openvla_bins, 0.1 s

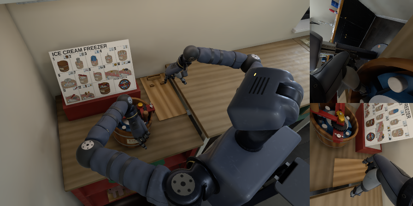R 108 -114 1097, 23 55 80, -95 -6 31, 68, tips 15 -10 124, 15 102 125, 6 44 74, -10 40 66, -21 39 60. L -63 176 1025, 33 48 81, -26 -78 57, 66, tips 13 8 122, 15 -104 124, 6 -44 74, -9 -40 66, -21 -39 60. Base. Camera 1063, 6 -62 -78

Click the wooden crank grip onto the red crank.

128 128 128 128 128 128 181 128 128 128 128 128 128 128 128 128 128 128 128 128 128 128 129 128 129 130 126 127 174 128 128 128 128 128 128 128 128 128 128 128 128 128 128 128 128 128 128
